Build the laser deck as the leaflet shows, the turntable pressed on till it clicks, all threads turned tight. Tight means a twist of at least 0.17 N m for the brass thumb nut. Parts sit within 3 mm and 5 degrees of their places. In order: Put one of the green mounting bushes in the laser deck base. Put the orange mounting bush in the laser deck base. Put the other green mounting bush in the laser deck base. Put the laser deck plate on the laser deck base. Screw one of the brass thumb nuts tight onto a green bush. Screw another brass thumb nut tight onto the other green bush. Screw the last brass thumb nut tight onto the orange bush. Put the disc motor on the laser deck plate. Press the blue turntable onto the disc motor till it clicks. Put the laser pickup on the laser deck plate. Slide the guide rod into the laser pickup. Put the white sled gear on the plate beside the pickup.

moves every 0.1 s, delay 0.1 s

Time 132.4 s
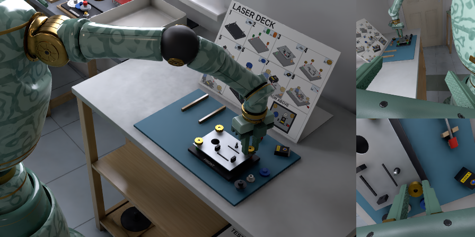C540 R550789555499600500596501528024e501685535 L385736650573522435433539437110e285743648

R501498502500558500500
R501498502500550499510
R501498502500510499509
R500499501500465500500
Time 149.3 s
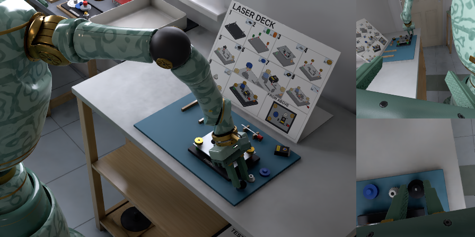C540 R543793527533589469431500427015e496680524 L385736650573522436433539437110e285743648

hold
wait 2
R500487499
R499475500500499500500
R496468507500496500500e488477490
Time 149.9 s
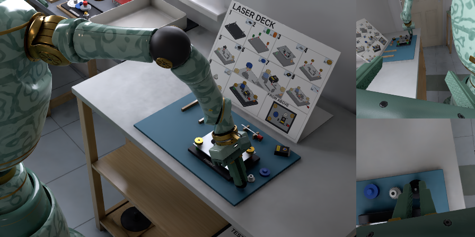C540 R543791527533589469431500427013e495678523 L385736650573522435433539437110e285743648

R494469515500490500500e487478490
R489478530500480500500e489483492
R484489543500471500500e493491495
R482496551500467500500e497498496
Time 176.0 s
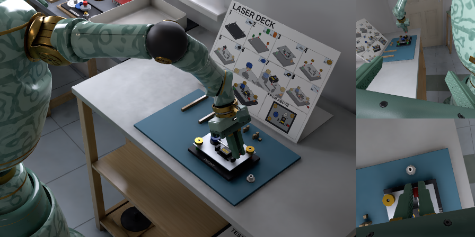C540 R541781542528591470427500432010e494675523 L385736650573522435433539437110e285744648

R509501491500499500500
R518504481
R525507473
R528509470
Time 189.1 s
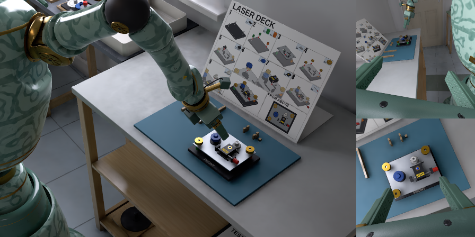C540 R524763550537589526554502416080e475651514 L385736650573522435433539437110e285744648

hold
hold
hold
hold
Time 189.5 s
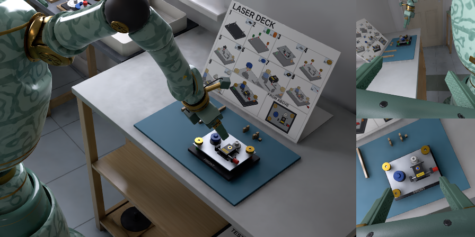C540 R524762550537589526555502416080e474650514 L385736650573522436433539437110e285744648

hold
hold
hold
hold
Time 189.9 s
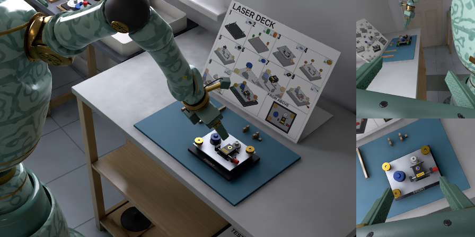C540 R524762550537589526555502416080e474650514 L385736650573522436433539437110e285744648

done
